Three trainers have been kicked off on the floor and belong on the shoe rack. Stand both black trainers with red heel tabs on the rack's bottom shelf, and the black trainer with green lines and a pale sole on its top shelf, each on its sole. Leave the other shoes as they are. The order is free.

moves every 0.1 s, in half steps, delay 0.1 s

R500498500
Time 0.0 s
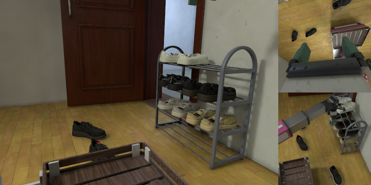C513 R558459455500600500543500410094e541413436

R480520516500502500500
R447554545502508499500
R420580566502510499500
R412586573502512499500
R414586571503512500500
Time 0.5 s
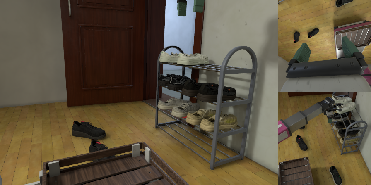C513 R547471464501600500538500408094e533421443

R414586571504512499500
R414586571504510499500
R412586573503510498500
R414586571502512499500
R414586571503512500500
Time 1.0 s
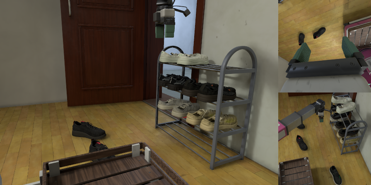C513 R524493483503600502529501404094e513441458

R414586571503510500500
R414586571504510499500
R414584571503512498500
R415586570502512499500
R414586571502512499500
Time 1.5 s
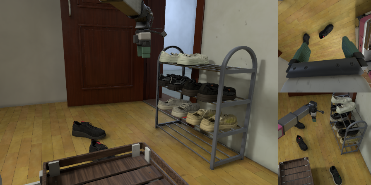C513 R502516501505600503519502402094e493461474

R414586571503510500500
R414584571503510500500
R415584570503510500500
R415584570503512498500
R414586571503512498500
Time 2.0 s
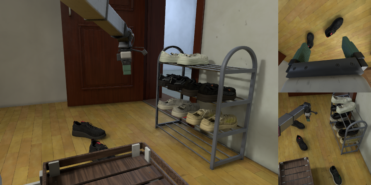C513 R480538519506600505510504401094e473481491

R414586571502512499500
R414586571502510499500
R414584571502510499500
R414584571502512499500
R414586571502512499500
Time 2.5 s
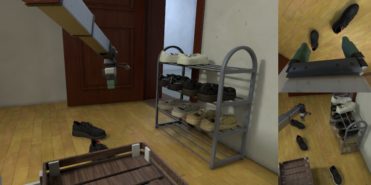C513 R458561537509599505500505400094e453502509

R414586571502510499500
R414586571502510499500
R414584571502512499500
R414584571503512498500
R414586571502512499500
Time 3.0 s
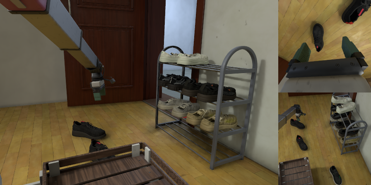C513 R436583556512599505489506401094e432523528

R414584571502510499500
R415586570502510499500
R414584571502510499500
R414584571502512499500
R417586569502512499500
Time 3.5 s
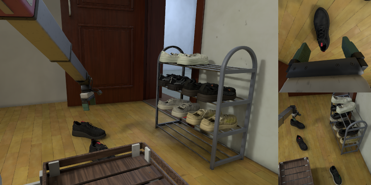C513 R414606574514599505480507402094e411545546

R423590561502510499500
R445590546502506499500
R470592526
R489570509500502500500
R497532500
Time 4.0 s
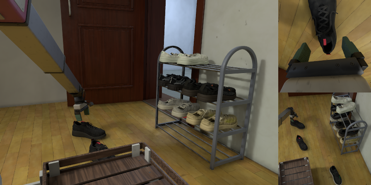C513 R400630586516599505474509404094e395567560

R500502500
hold
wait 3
R502492499
hold
hold
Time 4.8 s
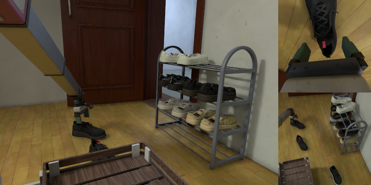C513 R400632586516599504474508404094e395572561

hold
R510516500491500492500
R518536501479500483500
R515546503480500485500
R508538501490500490500
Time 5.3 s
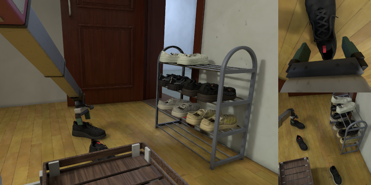C513 R402636586523597496474502403094e394575564

R503530498
R502524499
R500522500
R500522500
R500522500
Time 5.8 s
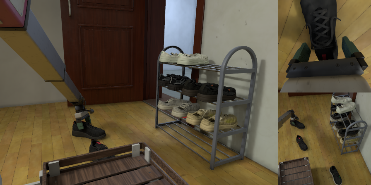C513 R403644586525597493474500403094e393584566

R500520500
R500512500
R500504500
hold
R500498500500500500460
R500496500500500500460
